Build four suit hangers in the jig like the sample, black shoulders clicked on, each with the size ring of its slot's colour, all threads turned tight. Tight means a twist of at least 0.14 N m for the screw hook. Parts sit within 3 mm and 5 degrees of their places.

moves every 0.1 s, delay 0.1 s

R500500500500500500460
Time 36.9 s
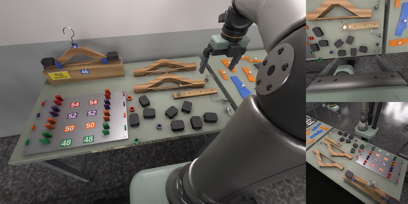C552 R559586353500600500599500516110e534518267

R497503504500496500460
R492509510500490500466
R485517518500482500500
R479523526500474500500
R475528532500468500500
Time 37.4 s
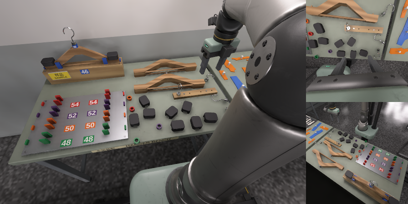C552 R553592361500600500591500541065e533519274

R472530534500466500500
R471531534500465500500
R471531535501464500500
R472531536501464500500
R472531535500464500500
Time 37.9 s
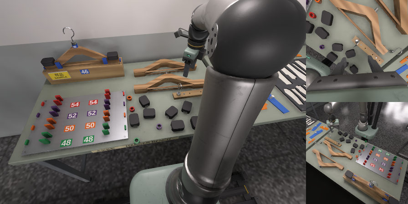C552 R538609380500600500545500589065e528524294

R472532535500464501500
R472531535501465501500
R472531536501465500500
R471531535501464500500
R473530534501466500500
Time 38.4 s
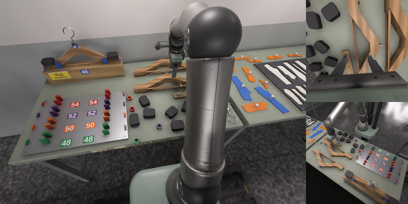C552 R522627399500600500478500598065e525535315

R475528531500468500500
R479523526500474500500
R486516519501481500500
R492509510501489501500
R497503504
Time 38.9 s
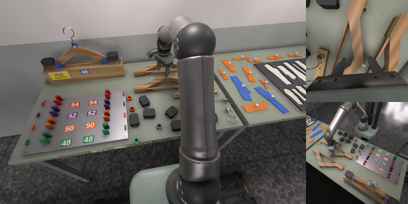C552 R512638412500600500439500580065e524546328

hold
hold
R500501499
R500508499
R500516500
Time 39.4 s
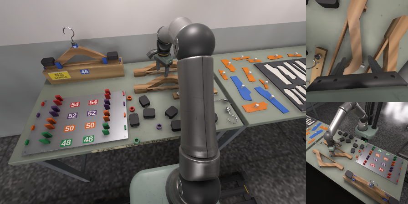C552 R512639412500600500439500580065e524546329

R500522500
R500524500
R500522500
R500518500
R500510499
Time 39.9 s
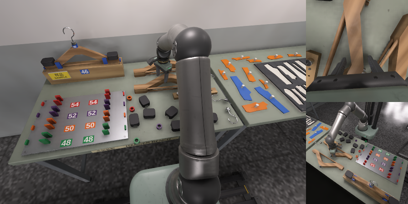C552 R512650412500600500439500580065e524550332

hold
hold
R500499500500500500460
R500500500500500500460
R500500500500500500460
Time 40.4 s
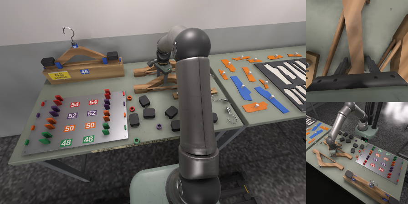C552 R512651412500600500439500580035e524550332

R500500500500500500490
R500500500500500500490
R500500500500500500490
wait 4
R499490500
R498477500501500500500e496490491
R493463499506500500500
R485454498511500499500
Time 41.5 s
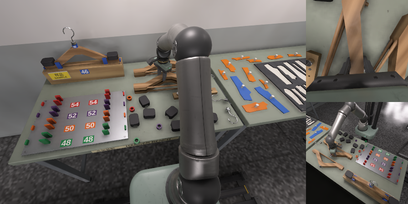C552 R511645411499600502439498580035e523545328

R478447496516501500500
R472446494520501500500
R468450491520500500500
R464457488519500500500
R461466484517500500500
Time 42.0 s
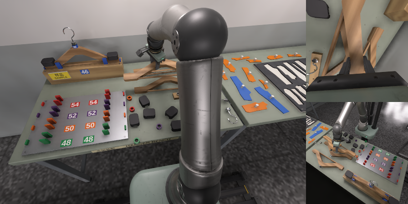C552 R497618408499594535440472575035e518529304

R456473480515500500500
R452482477512500500500
R448488473511500500500
R447492471511500500500
R446493471510500500500
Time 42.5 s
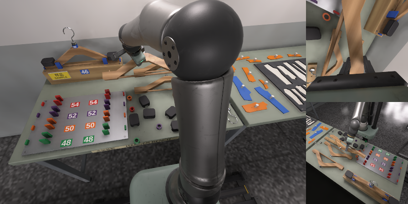C552 R471607396499582558441453565035e512524287

R446493472510499500500
R447494473511499500500
R447496474512500500500
R446499477513500501500
R446502481515499502500e466511490
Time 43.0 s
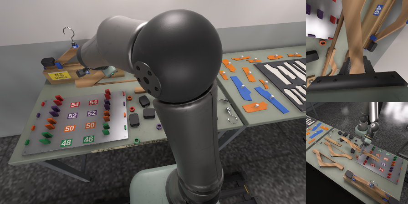C552 R442604381498567574440440553035e500525281

R447505484517498502500
R447508486518498503500
R447512489520498504500
R447515492521497504500
R448518494522496504500
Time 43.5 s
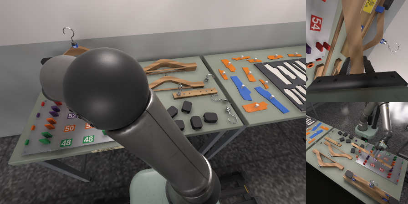C552 R412608373492539592443423528035e476537276

R453519498522495505500
R459520500521495505500
R470516501516497504500
R480511501511498502500
R491505501506499501500
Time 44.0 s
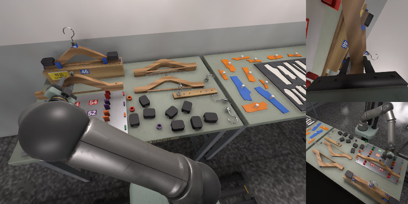C552 R390618372483504599449414495035e455558274

hold
hold
hold
R500500500
hold
R500504501
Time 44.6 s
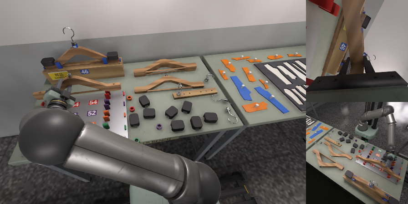C552 R389619372483500599450414491035e454559274

R500512501
R500519501
R500522500
R500523500
R500521500
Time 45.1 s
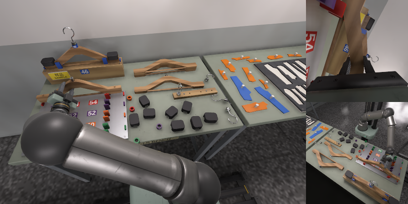C552 R389628372483500599450414491035e450565275

R500514500
R500506500
R500501500
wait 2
R501501500500500499520
hold
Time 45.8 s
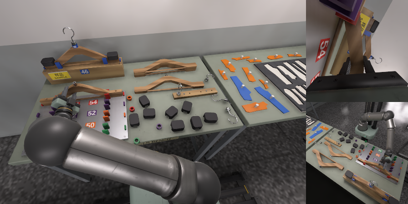C552 R389633373483500599450414491035e448568276

R500500500
R499499500500500500500
R500500500
hold
R500500500
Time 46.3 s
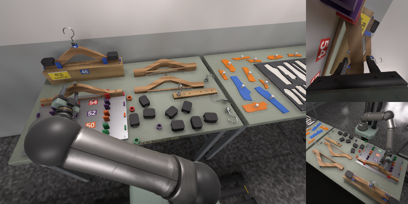C552 R389633373483500599450414491055e448568276

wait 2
R502498490
R504496480
R509494474498501499500
R516495476494502497510
R526495482489503494500
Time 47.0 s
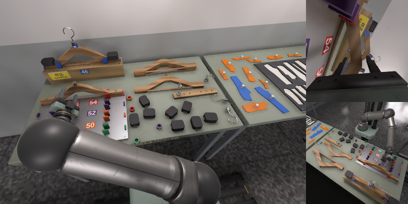C552 R392631364484503599449414494056e452561271

R536497491483505492500
R547499499478506491500
R555500504474507491500
R559502510473508492500
R559503515474508494500
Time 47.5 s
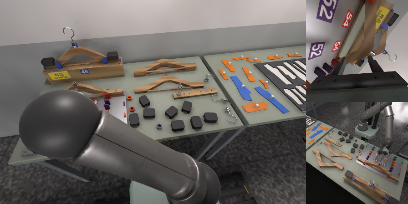C552 R416630362497541591438428530065e473539276

R558504518476508495500
R558504519477507496500
R557505521478506496500
R555505523481504496500
R552506526483503497500
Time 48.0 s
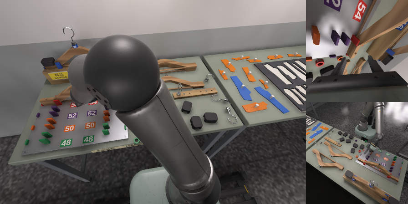C552 R447632372512575565439454564065e493530288

R552507528485502497500
R551509530486501498500
R550509531487501498500
R550509532488500498500
R550509531488500498500
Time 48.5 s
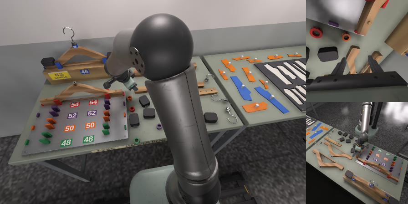C552 R475637388517589543439476576065e505532303

R550509531488500498500
R549508531488500499500
R546507529489500499500
R542507526490500499500
R531506520493500499500
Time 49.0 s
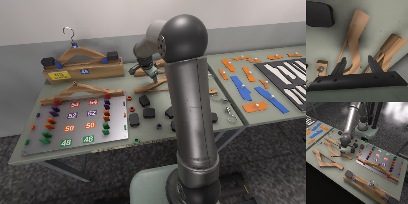C552 R502641405520596522439494579065e516540320

R521503513496500499500
R510501506498500500500
R503501502499500500500
hold
hold
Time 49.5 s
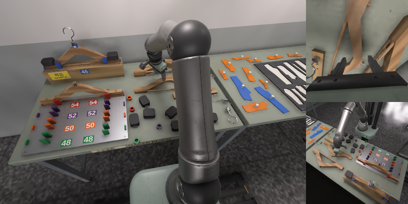C552 R509643409520597515439500579065e519542324

R502507501
R503516503
R505522504
R505523504
R504521504
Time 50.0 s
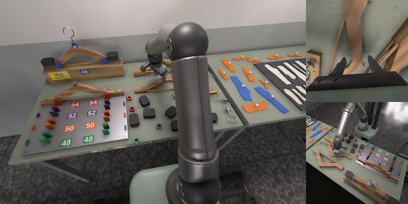C552 R511650411520597516439500579065e519546328

R503518503
R502509501
R501503500
hold
R500500500500500500460
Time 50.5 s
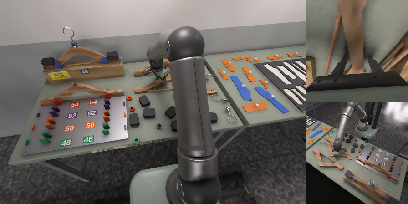C552 R512656412520597516439500579065e519548330

R500499500500500500460
R500499500500500500460
R500500500500500500465e496500499
hold
hold
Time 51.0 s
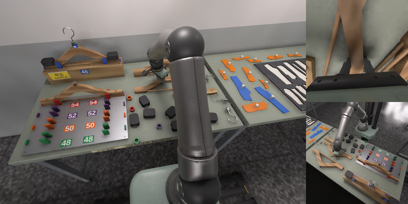C552 R512656412520597516439500579035e518548330

R499489500
R498476500501500500500
R491463498503500500500
R482455496506499500500
R473449494509499500500
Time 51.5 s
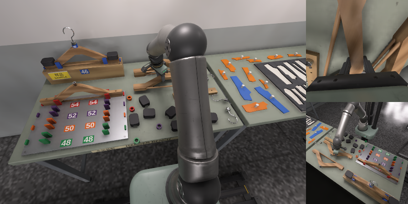C552 R509644411520596519439497579035e517541322

R468448492510499500500
R464450490511499500500
R463454489511499500500
R461461485511499501500
R459468482511500501500
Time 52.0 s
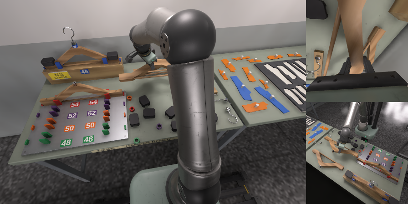C552 R491617406518590539438480576035e513530304

R456475477512501502500
R454483474512501502500
R451490470512501503500
R449495468512501504500
R448498466512501504500
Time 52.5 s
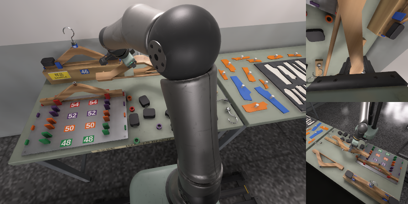C552 R465607392515580558441460570035e507526290

R448499466512501504500
R448500467513501504500
R449502468515501504500
R448503470517500504500
R448505471519500503500
